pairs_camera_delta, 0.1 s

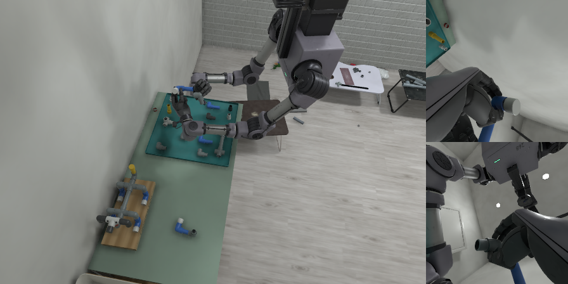R -62 -230 1404, -26 53 -81, 71 -46 -53, 26, tips 15 25 124, 22 64 124, 5 68 125, -12 42 56, -28 40 51. L -174 -258 1405, 4 -95 -31, 55 28 -79, 26, tips 10 -27 123, 22 -66 126, 5 -71 127, -12 -43 55, -28 -41 51. Base. Camera 1428, 3 -57 -82

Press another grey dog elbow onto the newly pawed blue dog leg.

R: position x=+1 y=-17 z=-10 rotation rx=-5.9 ry=-1.4 rz=+2.9 grip=-15 thumb thumb_x=+1 thumb_y=+17 thumb_z=-5 index index_x=+0 index_y=-6 index_z=-2 middle middle_x=+0 middle_y=-10 middle_z=-4 ring ring_x=+0 ring_y=+0 ring_z=+0 little little_x=+0 little_y=-1 little_z=+1 | L: position x=+0 y=+0 z=+0 rotation rx=+0.5 ry=+0.0 rz=+0.0 grip=-15 thumb thumb_x=+4 thumb_y=-19 thumb_z=-5 index index_x=+0 index_y=+8 index_z=-2 middle middle_x=+0 middle_y=+12 middle_z=-4 ring ring_x=+0 ring_y=+0 ring_z=+0 little little_x=+0 little_y=+0 little_z=+0
